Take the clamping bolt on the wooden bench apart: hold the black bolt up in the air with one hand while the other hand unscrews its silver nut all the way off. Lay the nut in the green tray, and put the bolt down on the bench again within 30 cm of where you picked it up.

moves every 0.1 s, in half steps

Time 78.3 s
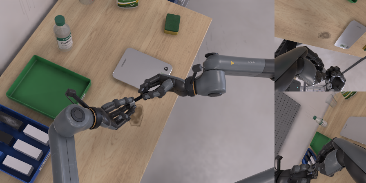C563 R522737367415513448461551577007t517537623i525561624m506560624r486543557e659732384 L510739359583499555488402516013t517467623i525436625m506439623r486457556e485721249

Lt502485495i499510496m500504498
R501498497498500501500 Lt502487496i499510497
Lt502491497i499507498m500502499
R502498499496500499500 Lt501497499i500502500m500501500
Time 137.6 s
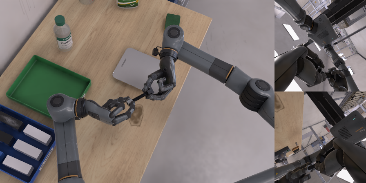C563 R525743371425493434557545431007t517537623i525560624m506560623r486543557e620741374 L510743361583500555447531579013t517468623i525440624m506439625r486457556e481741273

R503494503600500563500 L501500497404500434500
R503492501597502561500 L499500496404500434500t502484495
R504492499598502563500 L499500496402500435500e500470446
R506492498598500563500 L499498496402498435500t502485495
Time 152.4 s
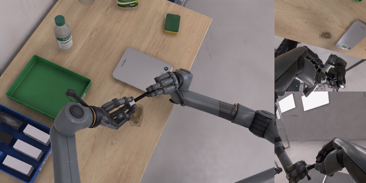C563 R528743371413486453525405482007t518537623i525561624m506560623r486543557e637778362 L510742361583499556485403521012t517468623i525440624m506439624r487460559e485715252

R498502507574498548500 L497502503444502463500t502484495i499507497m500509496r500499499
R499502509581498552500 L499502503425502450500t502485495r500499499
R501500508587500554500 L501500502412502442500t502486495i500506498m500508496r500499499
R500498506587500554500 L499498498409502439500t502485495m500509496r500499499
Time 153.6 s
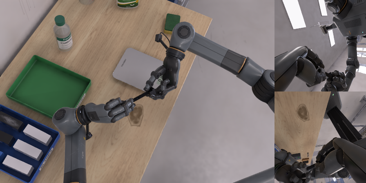C563 R526742373427502432538584461007t518537623i525561624m506560623r486543557e631737380 L510743361584500555469582548012t517468623i525440624m506439624r486457557e481741267

R504494499587502554500e590480526 L499500496409498439500t502486495i500506498m500508497
R506494500587500556500t502524490m499492497 L501500496409498439500t502485495
R506494500585500555500 L501500497410500441500t502483494i499507498m500509496
R506494498585502557500 L499500498407500439500t502482494i499508497m500510495
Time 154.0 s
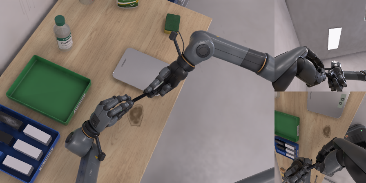C563 R526742372424513437499598521007t517537623i525561624m506560624r486543557e648735384 L510743360584500555511598484012t517468623i525440624m506439625r486457557e482730255

R506494498585502557500 L499500498407498439500t502481494i499509497m500511495
R507494496585500557500 L501500497408498441500t502482494
R509496495585500557500 L501500497407500439500
R509498495583500556500 L501500497408500441500e559376481
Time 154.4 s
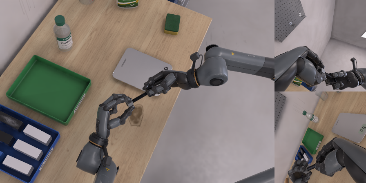C563 R526741372418517445468565568007t517537623i525561624m506561624r486543557e662736384 L510743360584499555544561434012t516468623i525441624m506439624r486457557e489705249

R507496496559500542500m499491496 L499500498432498457500
R505496494526500521500 L497500497467498481500t502483495i499507498m500510496
R501498497 L497502497t502484495
hold
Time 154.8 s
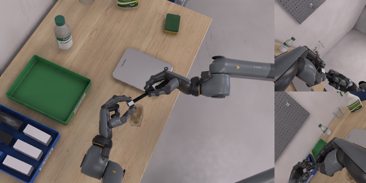C563 R527741372414516451456529585007t517537623i525561624m506561624r486543557e666738383 L510743360583499555555518418012t516468623i525440624m506438625r486457557e495694247

Lt502486496i500507498
L501500497503500503500t501493498i500503499m500505498
R504496501496500499500 L501500497506500505500t500500499i500499500m500499500
R503498501482500491500 L499500498519500515500t500501500
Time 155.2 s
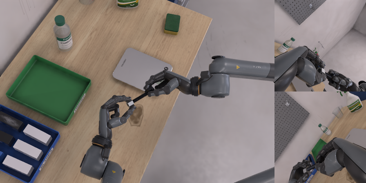C563 R527741372415516450456530585007t516537623i525561624m506561624r486543557e666738383 L510743360583499555554520419014t517469623i525439625m506438625r486457557e495694248

R501498502464500478500 L497500499538500528500t500501500i500499500m500498500
R497498503442502464500 L500502500559500542500t500502500i500498500m500498500
R497500503424502453500 L500502500580500552500t500503500i500497500m500497500
R497500503413500446500t505523490m499490495 L501502502590500559500t500509500i501489500m500491499r500502504
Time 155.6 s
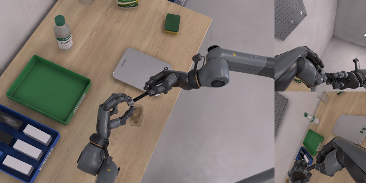C563 R527741373418517445470570565007t516537623i525561624m506561624r486543557e661734384 L510743360583500555542566437019t517471623i525437625m506434625r486457557e487709250

R497502503411500444500 L501502502593500561500i501490500r500503506
R499502503411500444500 L503500501595500562500t500505500m500495500r500502507
R498504501410500442500 L503500501595500562500i500498500r500501506
R500504500410500442500 L503498503593500563500r500500504
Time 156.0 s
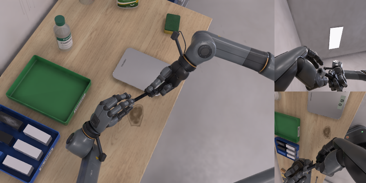C563 R527742373424511436509599507007t517537623i525561624m506561624r486543557e646733384 L510743360583500556501600499035t517479623i526427625m506427625r487460564e482733258

R500504500411500444500 L501500504593500563500e497554562
R500506500411500444500 L501498502593500561500
R501508497410500442500 L503496501593500563500
R501506496412500442500 L501496502591500563500
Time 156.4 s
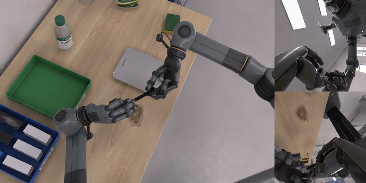C563 R527742373427500432543578454007t517537623i525561624m506561624r486543557e628737379 L510744361583499556464576555035t517479623i526427625m506427625r487460566e481742269

R501506496412500442500 L501496502591500563500
R502506493413500444500 L503496501591500563500e496472514
R504506492411502444500 L502496499591500563500
R504504492410502442500 L502494499593500563500
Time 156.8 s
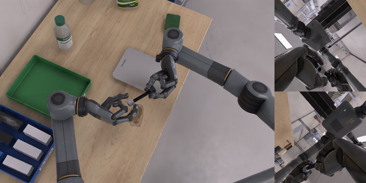C563 R527743372423488437563502423007t517537623i525561624m506561624r486543557e618747371 L510743362583499556444492583035t517479623i526427625m506427625r487460566e481738273

R506502492410500442500 L502496499593500563500
R506500492410500442500 L501496497593498563500
R505500494410500442500 L501498497593498563500
R506498494413500444500 L503498497581500556500e516422426
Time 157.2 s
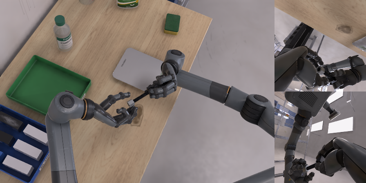C563 R527743372417485446548431446007t517537623i525561624m506561624r486543557e628765368 L510743362583499556465421550035t517479623i526427625m506427625r487460566e481728261

R506496494411500444500 L501498496567500546500
R505496494422502451500 L503496497548500533500e543362457
R503498495434502458500 L504500501535500525500
R503496497442502464500 L501502504527498519500
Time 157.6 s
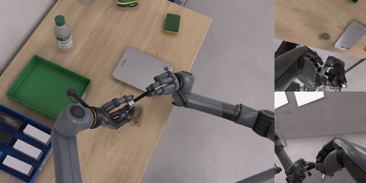C563 R528742371412489454515401496007t517537623i525561624m506561624r486543557e643781361 L511742361584500555491401514035t517479623i526427625m506427625r487460566e489703251

R502496499439502461500 L499502503534498521500
R499496496429502453500 L497500499552498532500
R500496494434502456500 L496500495553498536500
R505496494462502474500 L498498494533498523500
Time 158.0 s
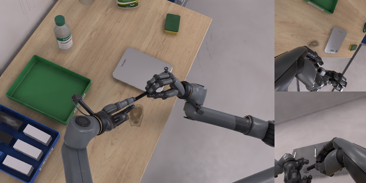C563 R528742371410495458487409539007t517537623i525561624m506561624r486543557e654789353 L510743361584499555509401486035t517479623i526427625m506427625r487460566e498691247

R503498497489502491500
hold
R496500501
hold
